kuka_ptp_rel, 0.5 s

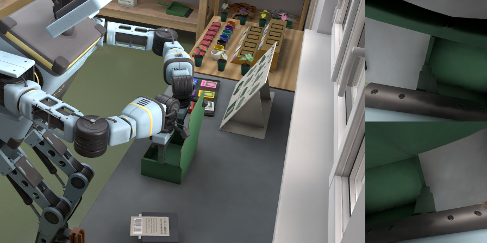R joints 115 23 -92 91 81 -93 69, 531 -111 89, 2 -14 -99, -2 -99 14, 0. L joints 115 22 -93 88 82 -92 65, 540 109 87, 1 14 -99, -2 -99 -14, 0. Torso joints 358. Base. Camera 862 -1342 1108, -18 81 -55, 96 26 8

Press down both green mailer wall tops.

R: PTP_REL {A1 -1.10, A2 -0.04, A3 -0.37, A4 -0.45, A5 -1.01, A6 0.86, A7 -0.23}
R: GRIP(0.2)
L: PTP_REL {A1 0.81, A2 -0.03, A3 0.52, A4 0.20, A5 0.72, A6 -0.89, A7 0.06}
L: GRIP(0.3)
SET_base({forward 0.0, left -0.1, turn_left -0.04})
